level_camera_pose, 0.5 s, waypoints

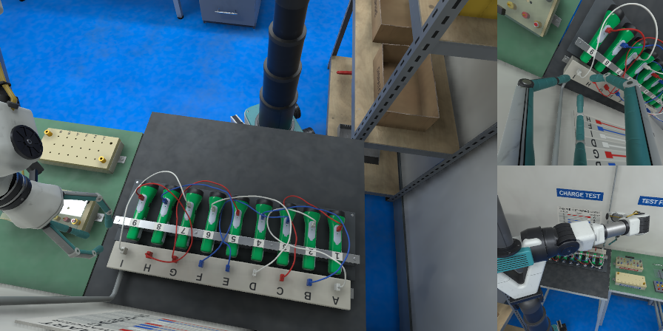R -330 623 121, 19 97 -13, 98 -20 -8, 46, tips 0 -30 200, 26 15 200, -25 15 200. Base. Camera 1594, 0 91 42, 100 0 0
R418656280519597487598480492046t500500500i500500500m500500500 B500500500

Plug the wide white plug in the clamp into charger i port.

R406640305518597482595478476081t500483500i515509500m485509500
